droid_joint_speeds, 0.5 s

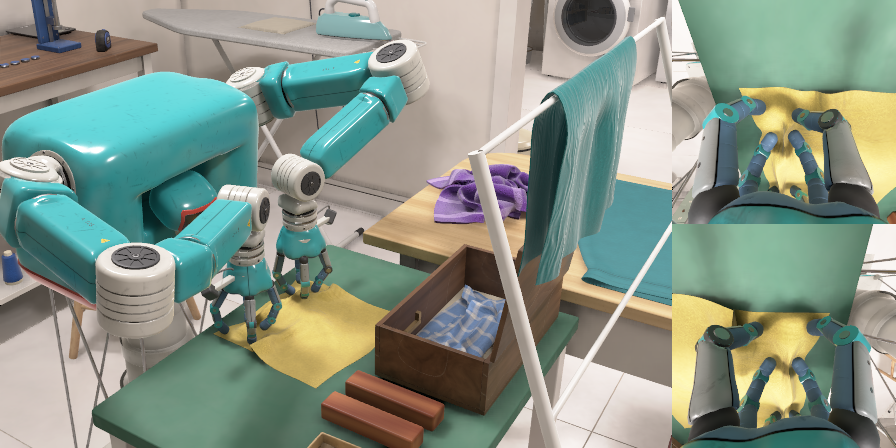R joints 85 36 -76 127 84 -87 -25, 302 -73 12, -1 0 -100, -67 74 1, 47, tips 0 -38 123, 40 0 123, 0 22 123, -22 0 123. L joints 107 37 -97 126 -88 65 149, 310 72 13, 0 1 -100, 75 67 1, 27, tips 0 21 124, 35 0 123, 0 -20 123, -16 0 123. Torso joints 314. Base. Camera 1025 -934 737, -48 76 -44, 85 53 -1

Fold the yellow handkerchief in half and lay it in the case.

[0.00, 0.00, 0.00, 0.01, 0.00, 0.00, 0.01, 1.00, 0.000, 0.075, -0.035, -0.097, 0.000, -0.056, 0.000, -0.089, -0.067, 0.081, 0.000, -0.067, 0.00, -0.01, 0.00, 0.00, -0.01, 0.00, 0.01, 1.00, 0.000, -0.060, -0.041, -0.084, 0.000, -0.048, 0.000, 0.080, -0.069, 0.073, 0.000, -0.069, 0.001, 0.000, 0.000, 0.000]
